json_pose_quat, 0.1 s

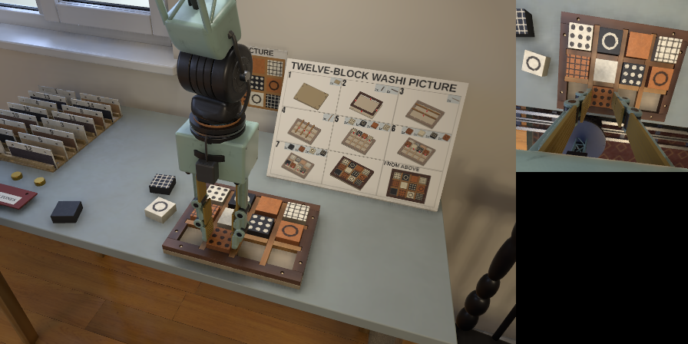R 691 -113 54, 0 0 -100, 0 -100 0, 49. Camera 193 -326 614, 77 22 -60, 30 -96 3
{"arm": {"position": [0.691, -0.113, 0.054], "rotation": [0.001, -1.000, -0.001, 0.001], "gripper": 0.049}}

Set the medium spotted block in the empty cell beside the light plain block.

{"arm": {"position": [0.692, -0.113, 0.054], "gripper": 0.064}}
